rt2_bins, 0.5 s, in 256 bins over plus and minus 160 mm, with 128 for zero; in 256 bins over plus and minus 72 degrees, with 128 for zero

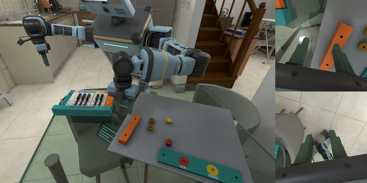R 419 -352 136, -1 0 -100, -47 -88 0, 32. L 540 249 82, -1 0 -100, -12 99 0, 47. Base. Camera 940 481 479, -77 -33 -55, -41 91 2

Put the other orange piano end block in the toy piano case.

0 128 128 128 128 128 128 181 151 162 110 128 128 119 146 128 128 128
